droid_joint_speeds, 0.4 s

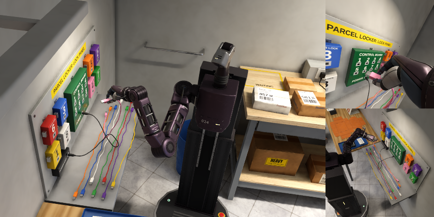R joints 64 -2 41 131 -95 -80 23, 247 -480 1236, 3 -54 -84, -70 -61 37, 3, tips 14 29 104, 13 51 105, 6 37 53, -8 36 47, -18 35 43. Torso joints 742. Base. Camera 1429 54 2152, -79 -18 -59, -28 96 8

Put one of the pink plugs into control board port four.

[0.12, 0.26, 0.47, 0.17, 0.03, 0.43, 0.04, 1.00, 0.000, 0.000, 0.000, 0.000, 0.000, 0.000, 0.000, 0.000, 0.000, 0.000, 0.000, 0.000, 0.000, 0.000, 0.000, 0.000, 0.000, 0.000, 0.000]
